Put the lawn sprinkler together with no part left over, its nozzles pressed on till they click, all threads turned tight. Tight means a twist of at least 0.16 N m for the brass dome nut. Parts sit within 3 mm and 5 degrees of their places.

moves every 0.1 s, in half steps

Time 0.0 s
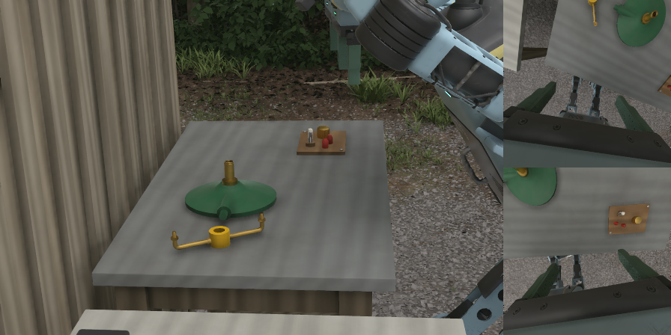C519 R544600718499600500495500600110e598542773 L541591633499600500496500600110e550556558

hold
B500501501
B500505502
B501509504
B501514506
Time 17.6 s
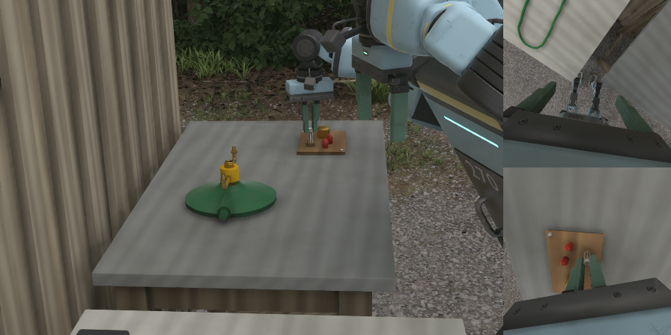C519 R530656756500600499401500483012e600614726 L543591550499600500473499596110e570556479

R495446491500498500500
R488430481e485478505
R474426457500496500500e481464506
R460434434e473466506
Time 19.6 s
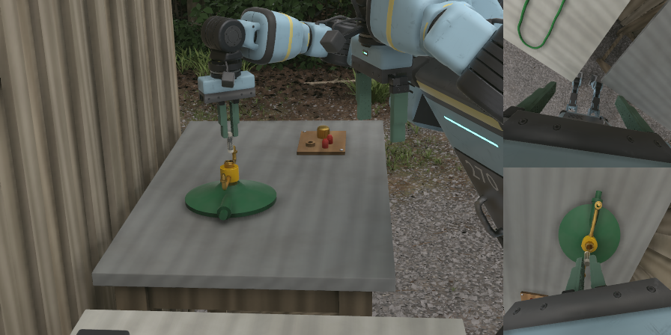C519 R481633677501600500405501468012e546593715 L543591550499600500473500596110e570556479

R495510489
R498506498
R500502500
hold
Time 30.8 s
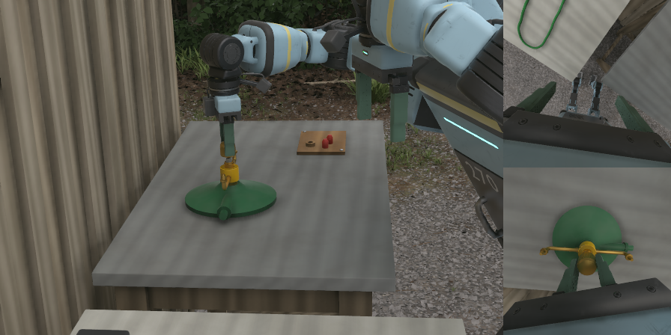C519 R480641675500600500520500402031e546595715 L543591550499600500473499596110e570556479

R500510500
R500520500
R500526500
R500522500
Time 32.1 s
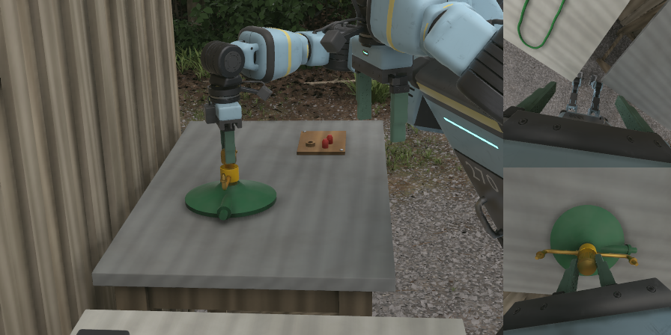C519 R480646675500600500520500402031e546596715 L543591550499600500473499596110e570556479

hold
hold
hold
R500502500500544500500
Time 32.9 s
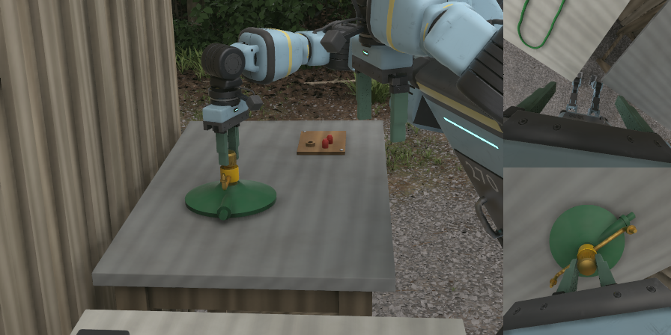C519 R480647675500600500442500419031e547595715 L543591550499600500473499596110e570556479

R500502502500608500500
R500502502500608498500
R500502502500608498500
R500502500500608498500
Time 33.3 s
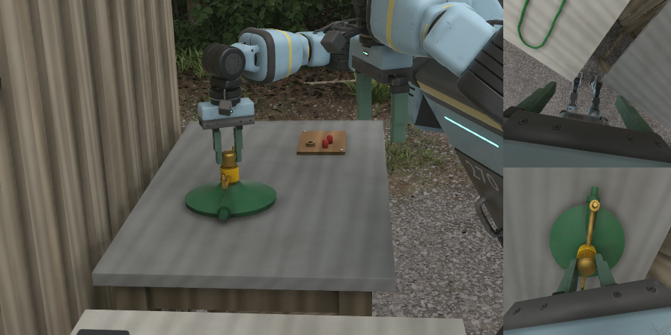C519 R480647675499600500401499485031e547595715 L543591550499600500473499596110e570556479

R500502500500610498500
R500502500500610498500e496504500
R502502502500608498500
R502502502500608498500
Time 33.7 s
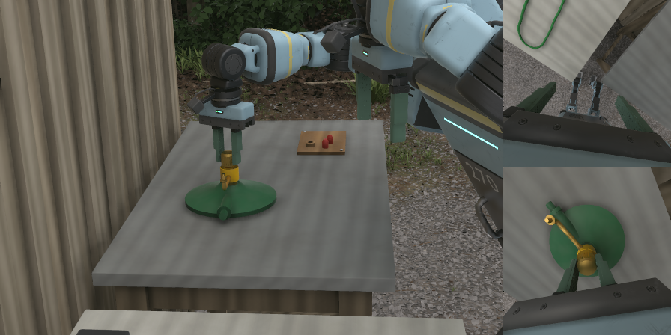C519 R480647675499600500415499553031e547596715 L543591550499600500473499596110e570557479

R502502500500608498500
R502502500500608498500
R502502500500608498500e498504498 Le498500500
R502502500500608498500
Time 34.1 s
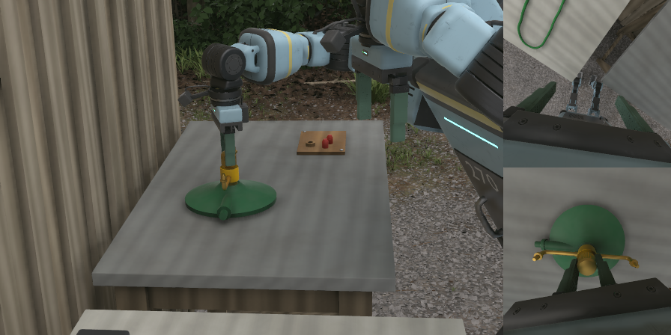C519 R480647675499600500489500599031e547595715 L543591550499600500473499596110e569557479

R502502500498608498500
R502502500498608498500
R502502500498608498500
R502502500498608498500e498504500
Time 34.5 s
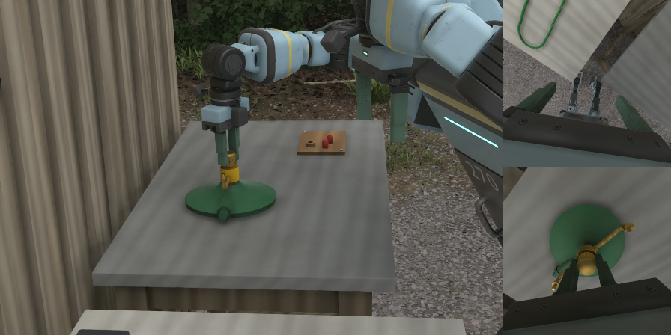C519 R480647675499600500564500577031e547595715 L543591550499600500473499596110e569557479

R502502498498606498500 Le504494500
R500502500498608498500
R500502500500608498500e498502500
R500502500500608498500
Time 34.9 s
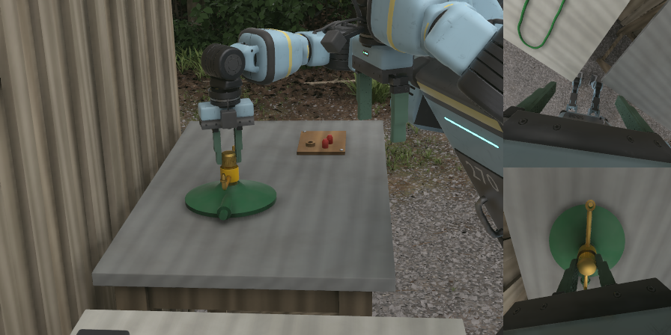C519 R480647675500600500600500508031e547595715 L543592550499600500473499596110e570556479

R500502500500608500500
R500502500500608500500
R500502500500600498500
R500502500500564498500
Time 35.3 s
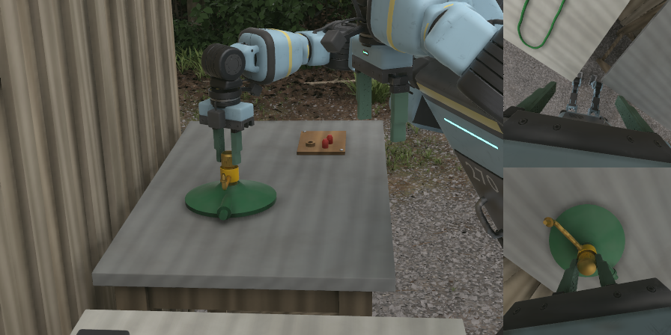C519 R480647675500600500579500438031e547595715 L543591550499600500473499596110e570556479

R500502500500524500500
hold
hold
R500500500500500500500
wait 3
R500500500500500500510
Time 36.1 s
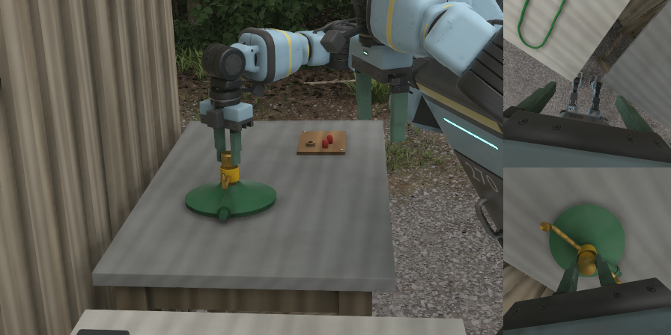C519 R480647675499600500575500434031e547595715 L543591550499600500473499596110e570556479

R500500500500500500508
hold
hold
R500500500500496500500
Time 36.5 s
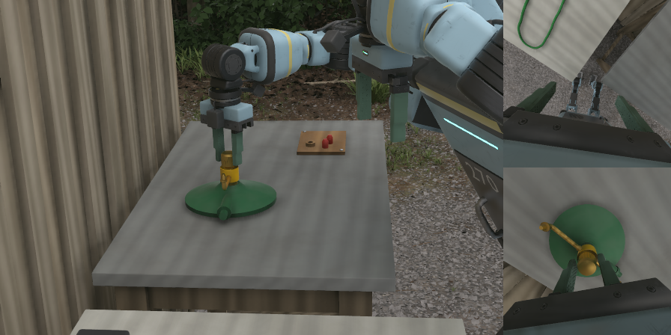C519 R480647675500600500575500434039e547595715 L543591550499600500473499596110e570556479

R500500500500464500500
R500500500500424500500
R500500500500400500500
R500500500498396500500
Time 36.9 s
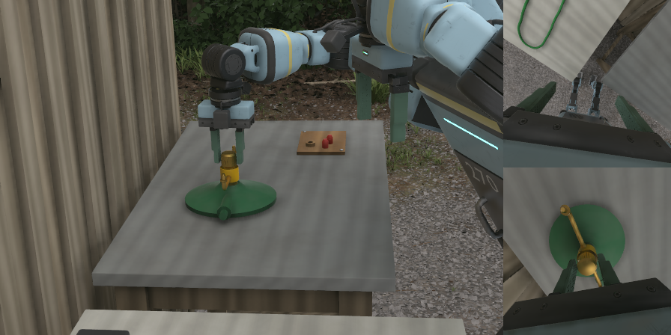C519 R481647675500600500599500485039e547594715 L543591550499600500473499596110e570556479

R500500500498396500500
R500500500500396500500e496504500
R500500500500396500500
R500500500500394500500
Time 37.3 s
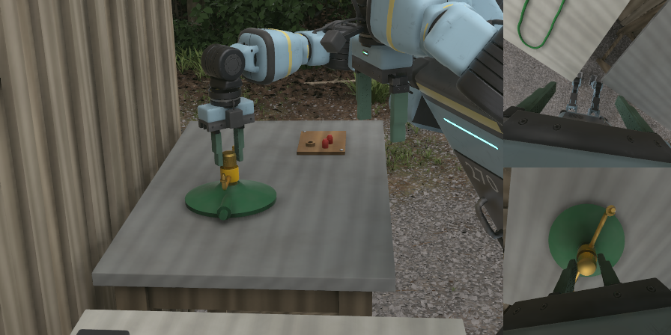C519 R481647675500600500586500551039e547595715 L543591550499600500473499596110e570556479

R500498500500396500500
R500500500500396500500
R500502500500394500500
R500500500500394500500e500504502
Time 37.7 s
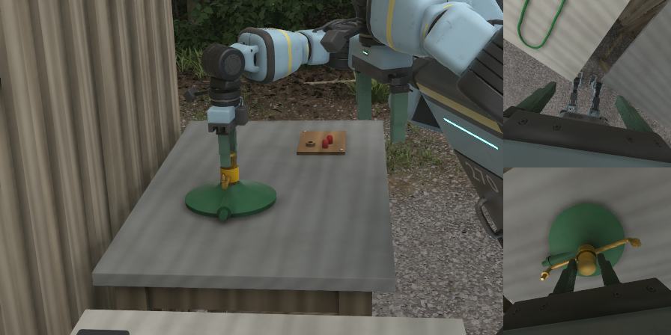C519 R480647675500600500515500599039e547594715 L543591550499600500473499596110e570556479

R500498500498396500500
R500500500498396500500
R500500500500396500500
R500500500500396500500
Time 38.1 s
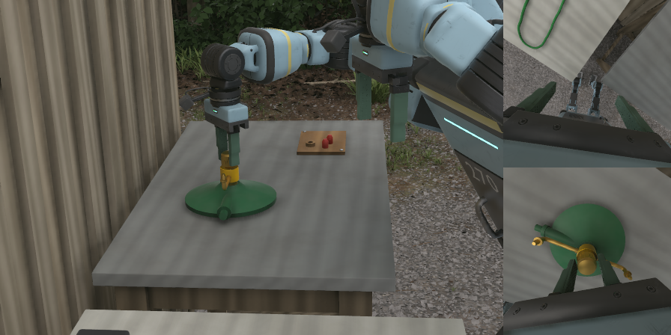C519 R480647675500600500450500587039e547594715 L543591550499600500473499596110e570556479

R500500500500396500500e500504502
R500500500500396502500
R500502500500396500500
R500500500500396500500
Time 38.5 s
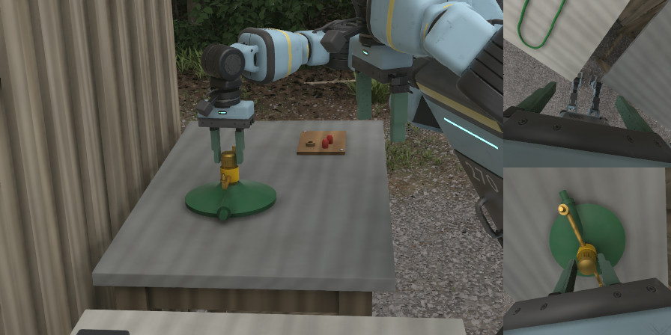C519 R481647675500600500401500517039e547595715 L543591550499600500473499596110e570556479

R500500500498396500500
R500500500498396500500e502506504
R500500500500396500500
R500500500500394502500
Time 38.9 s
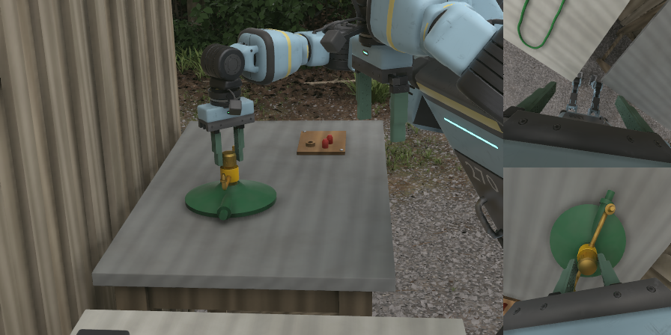C519 R481647675500600500418500443039e546595715 L543591550499600500473499596110e570556479

R500500500500396502500
R500500500500396500500
R500500500500396500500
R500500500498396500500e498506502
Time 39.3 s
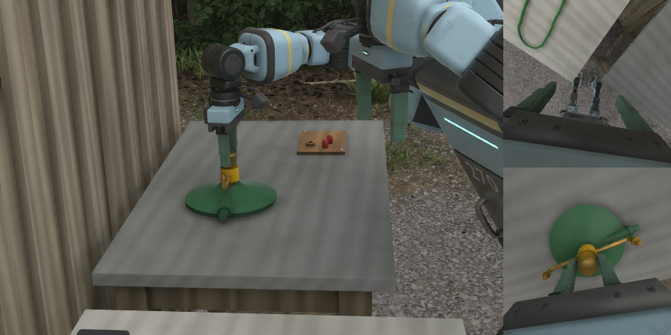C519 R481647675500600500472500404039e547594715 L543591550499600500473499596110e570556479

R500500500498396500500
R500500500500398500500
R500498500500430502500
R500500500500472500500
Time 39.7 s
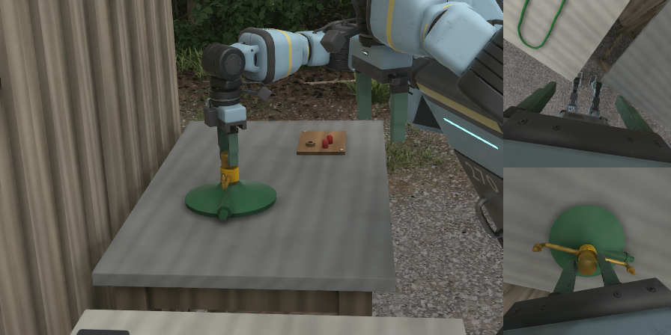C519 R481647675500600500540500408039e547595715 L543591550499600500473499596110e570556479

R500502500500494500500
hold
R500500500500500500461
hold
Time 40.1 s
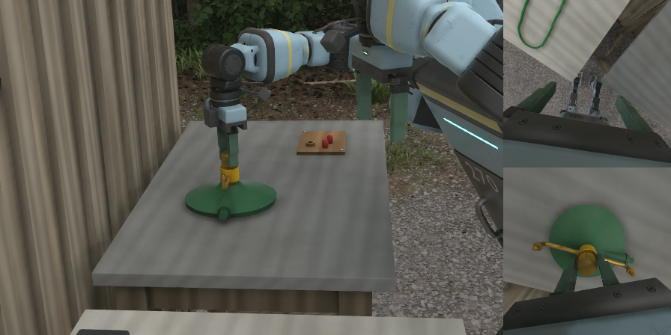C519 R481647675500600500541500409031e547595715 L543591550499600500473499596110e570556479

hold
hold
R500500500500504500500
R500500500500536500500
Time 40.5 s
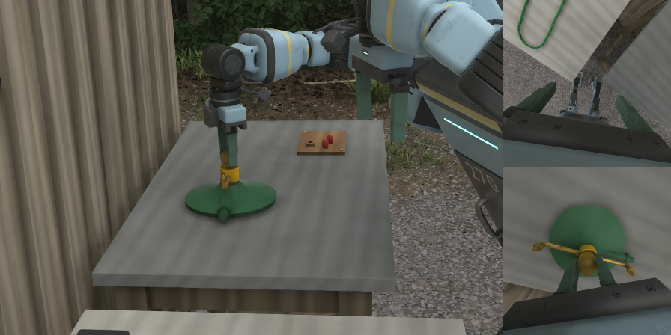C519 R481647675500600500537500407031e547595715 L543591550499600500473499596110e570556479

R500500500500576500500
R500500500500600500500
R500500500500604500500e500504502
R500500500500604500500
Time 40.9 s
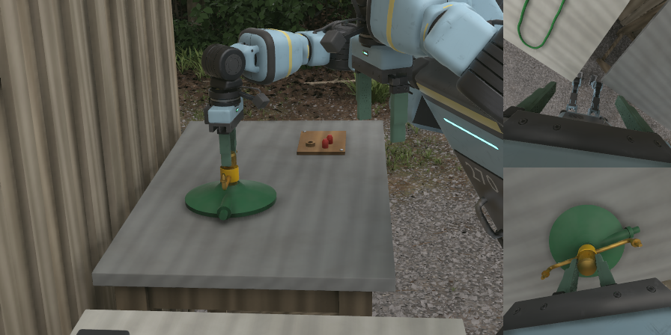C519 R481647675500600500467500406031e547595715 L543591550499600500473499596110e570556479

R500500500500604498500
R500500500500606498500
R500500500500604498500
R500500502500604498500e498504502
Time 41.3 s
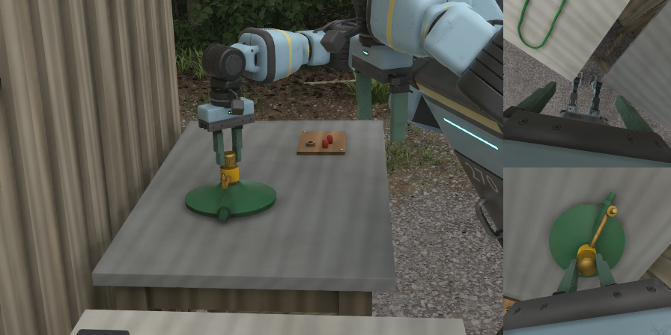C519 R480647675499600500410499456031e547595715 L543591550499600500473499596110e570556479

R500500502500606498500
R500500502500606498500
R500500502500604498500
R500500502500604498500
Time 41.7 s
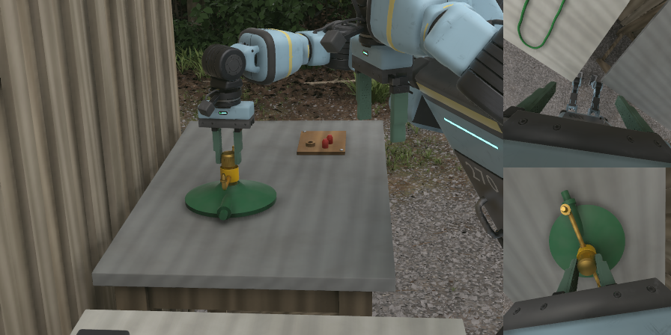C519 R480647675499600500403499523031e547595715 L543591550499600500473499596110e570556479

R502500502500604498500
R502500502500604498500e500504502
R502500500500606498500
R502500500500604498500
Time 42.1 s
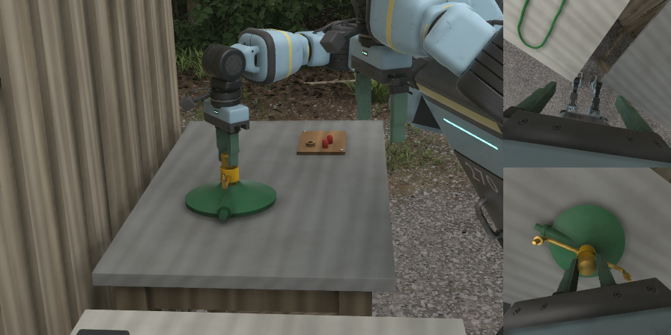C519 R480647675499600500456499590031e547595715 L543591550499600500473499596110e570556479

R502500500498604498500
R502500500498604498500
R502500500498604498500
R502500500498606498500e498506502
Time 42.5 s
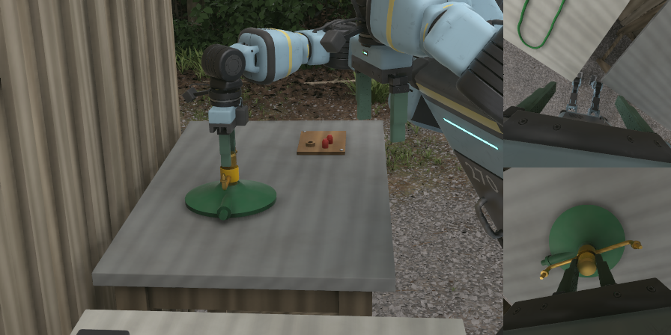C519 R480647675499600501531500595031e547594715 L543591550499600500473499596110e570556479

R502500500498606498500
R502500500498604498500
R502500500498604498500
R502500500500606500500
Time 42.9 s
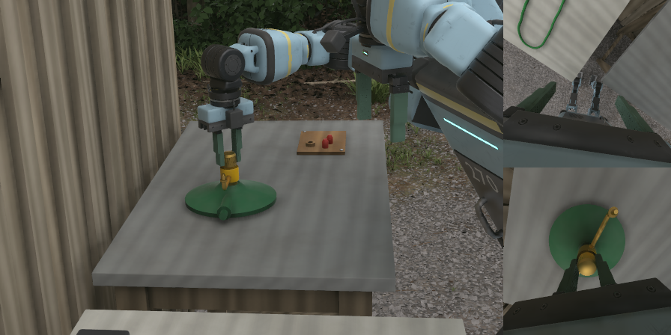C519 R480647676500600500589500546031e547595715 L543591550499600500473499596110e570556479

R502500498500604500500
R500500498500604500500
R500500500500604500500e498506502
R500500500500604500500
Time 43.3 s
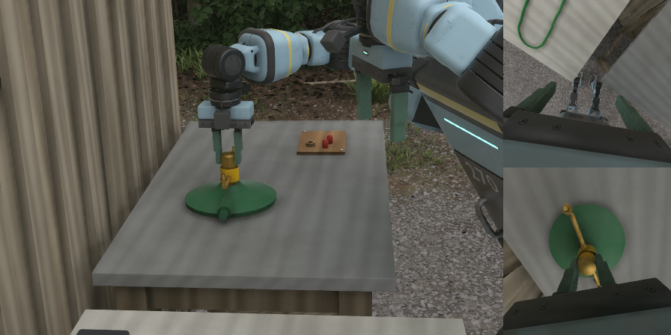C519 R480647676500600500595500470031e547595715 L543591550499600500473499596110e570556479

R500500500500602498500
R500500500500570500500
R500500500500530500500
hold
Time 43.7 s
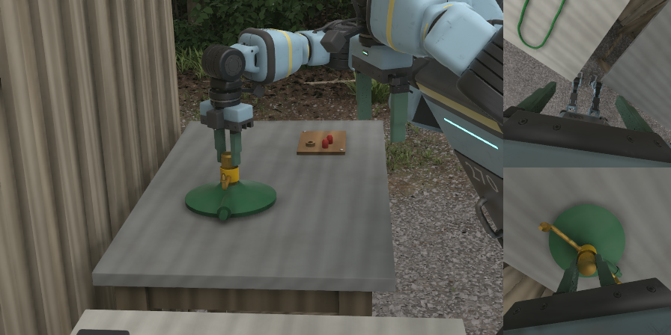C519 R480647676500600500575500434031e547595715 L543591550499600500473499596110e570556479

hold
R500500500500498500510
R500500500500498500508
hold
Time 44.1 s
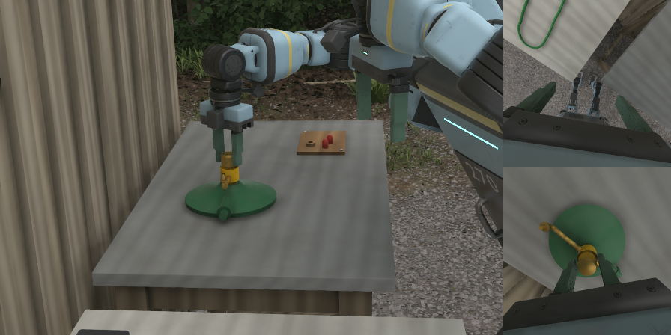C519 R480647676500600500576500435039e547595715 L543591550499600500473499596110e570556479

hold
R500500500500498500500
R500500500500466500500
R500500500500424500500
R500500498500400500500
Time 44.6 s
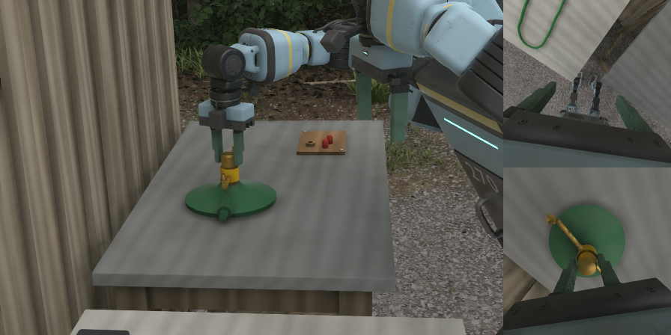C519 R481647676500600500591500458039e547594715 L543591550499600500473499596110e570556479

R500500500500396500500e496504500
R500498500500396500500
R500500500500396500500
R500500500498396500500
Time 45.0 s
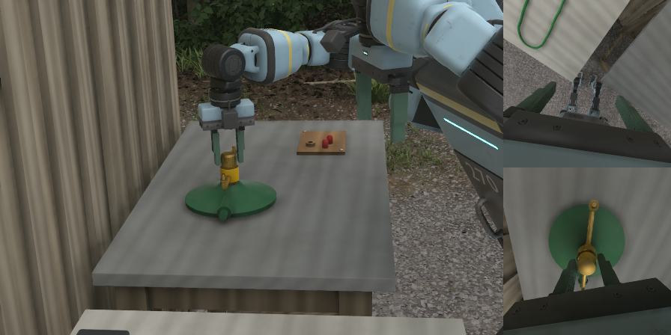C519 R481647675500600500594500533039e547595715 L543591550499600500473499596110e570556479

R500500500498396500500
R500500500500394500500
R500500500500396500500e498506502
R500500500500396500500
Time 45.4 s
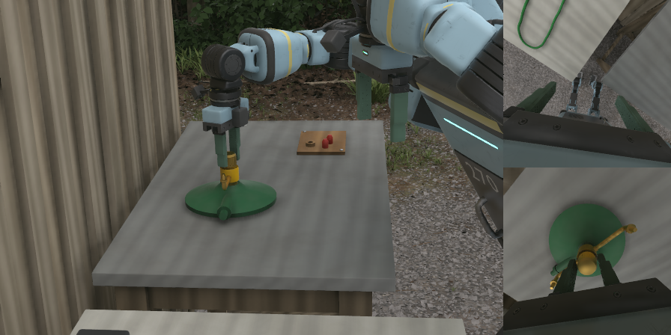C519 R480647675500600500544500590039e547595715 L543591550499600500473499596110e570556479

R500502502500396500500
R498500500500394500500
R500500498500394500500
R500500498498396500500
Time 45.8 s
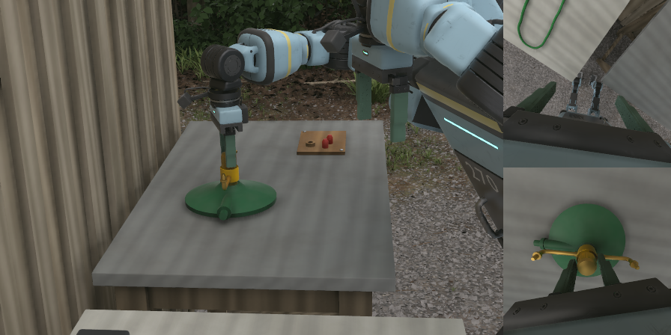C519 R480647675500600500468500595039e546595715 L543591550499600500473499596110e570556479

R500500500498396500500e500506502
R500500502500396500500
R502500502500396500500
R500498500500396502500
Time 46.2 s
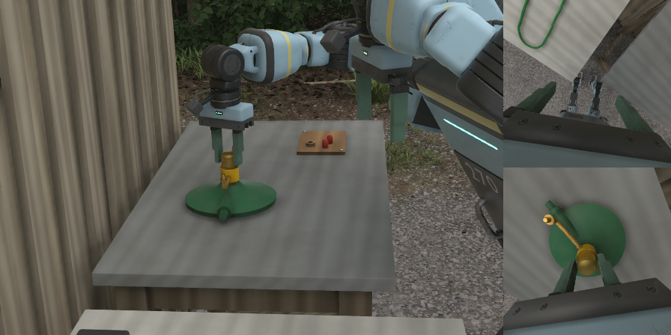C519 R480647676500600500415500553039e546595715 L543591550499600500473499596110e570557479

R500500500500396502500
R500500500500394500500
R500500500500394500500
R500500500498396500500e498506502
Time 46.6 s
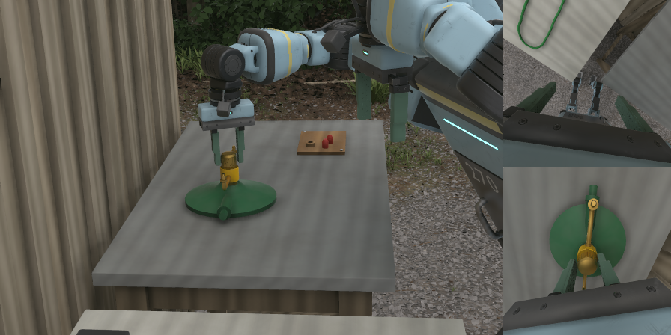C519 R481647675500600500402500478039e547594715 L543591550499600500473499596110e570557479

R500500500498396500500
R500502500500396500500
R498500498500396502500
R500500500500396500500
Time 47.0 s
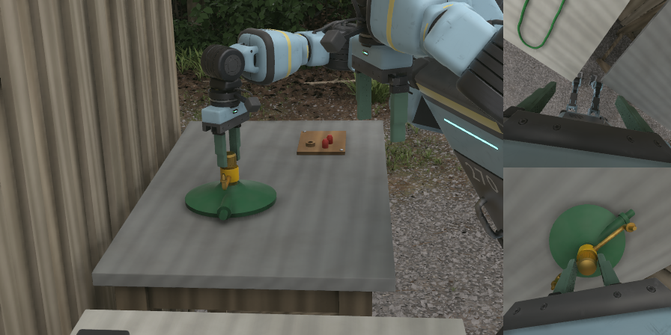C519 R480647675500600500446500416039e546595715 L543591550499600500473500596110e570556479

R500500500500396500500
R500500500498394500500e500504502
R500500500498398500500
R500500502500430500500
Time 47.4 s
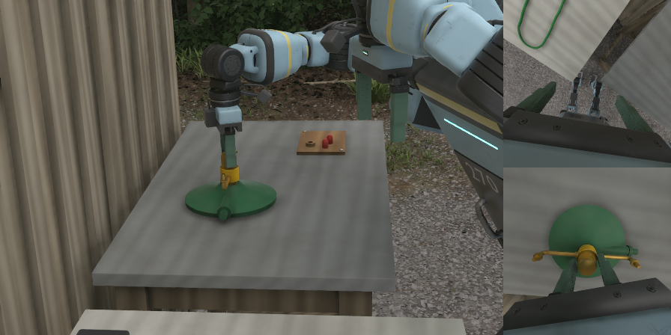C519 R480647675501600500529500404039e546595715 L543591550499600500473499596110e570557479

hold
R500500500500494500500
hold
hold
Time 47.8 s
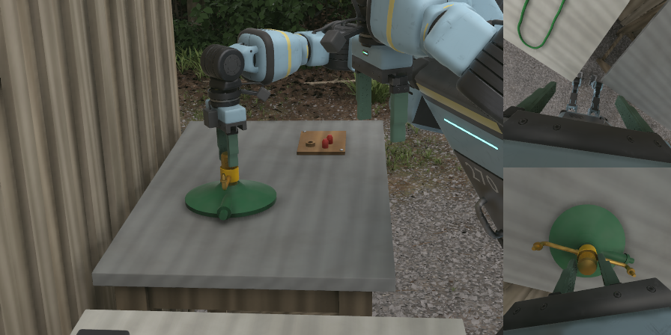C519 R480647675500600500541500409039e546595715 L543591550499600500473499596110e570556479

R500500500500502500461
hold
hold
R500500500
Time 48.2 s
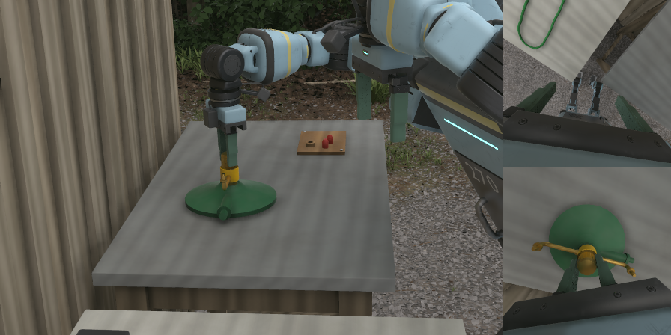C519 R480647675500600500541500409031e546595715 L543591550499600500473499596110e570556479

R500500500500502500500
R500500500500534500500
R500500500500576500500
R500502500500598500500
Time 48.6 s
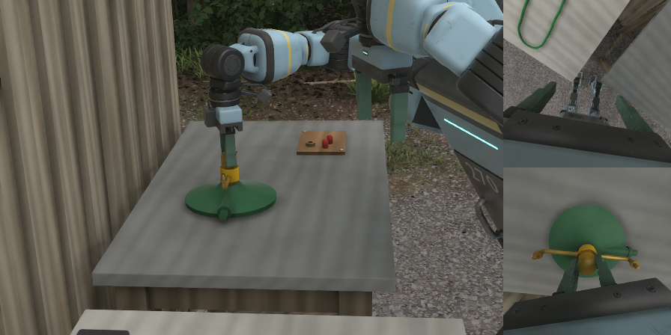C519 R480647675500600500514500401031e546595715 L543591550499600500473499596110e570556479

R500502500502604500500e500504502
R500502500502604500500
R500502500502604500500
R500502500502606500500
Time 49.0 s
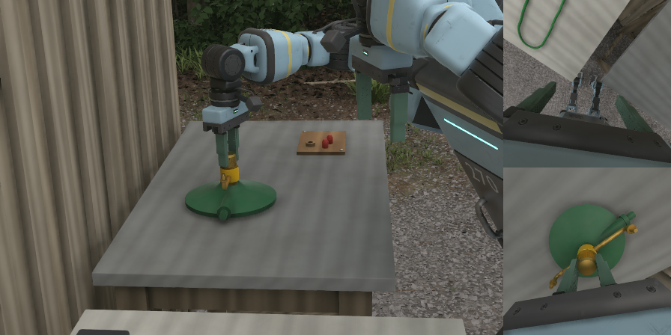C519 R480647675500600499441499419031e547595715 L543591550499600500473499596110e570557479

R500502500502606498500
R500502500502604498500e498504500
R500502500502604498500
R500502500500604498500
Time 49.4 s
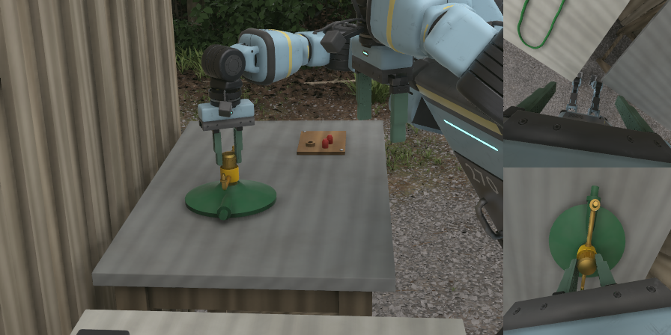C519 R480647675499600500401499484031e547595715 L543591550499600500473499596110e570557479

R500502500500604498500
R500502500500604498500
R500502500500606498500
R500502500500606498500e496504500
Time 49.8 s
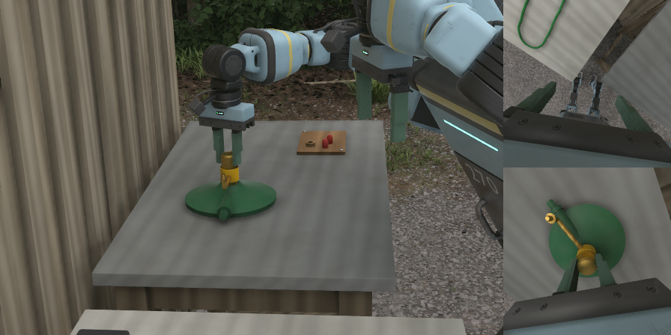C519 R480647675499600500413499550031e547595715 L543591550499600500473499596110e570557479

R500500500500604498500
R500500500500604498500
R500500500500604498500
R500500500500604498500
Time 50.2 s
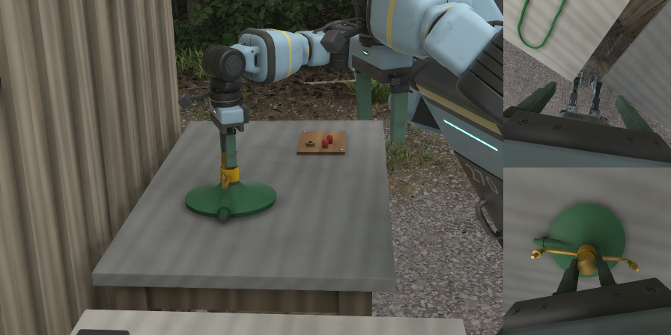C519 R480647675499600500483500598031e547595715 L543591550499600500473499596110e570557479

R500500500500606498500
R500500500500606498500e498504502
R500500500500606500500
R500500500500606500500
